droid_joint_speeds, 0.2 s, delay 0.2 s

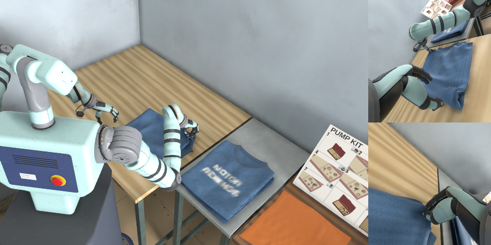R joints 15 28 5 108 38 -125 104, 448 -430 44, 0 0 -100, 46 -89 0, 1, tips 13 34 103, 16 47 105, 3 48 104. L joints 103 38 -99 119 63 -41 69, 369 -71 153, 2 -4 -100, -38 92 -5, 48, tips 13 -9 104, 18 -69 105, 3 -70 105. Torso joints 260. Base. Camera -644 -475 1174, 72 5 -69, 11 -99 5

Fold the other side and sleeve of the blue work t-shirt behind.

[0.00, 0.00, 0.00, 0.00, 0.00, 0.00, 0.00, 1.00, 0.000, 0.000, 0.000, 0.000, 0.000, 0.000, 0.000, 0.000, 0.000, 0.00, 0.00, 0.00, 0.00, 0.00, 0.00, 0.00, 0.40, 0.000, 0.000, 0.000, 0.000, 0.000, 0.000, 0.000, 0.000, 0.000, 0.000, 0.000, 0.000, 0.00]
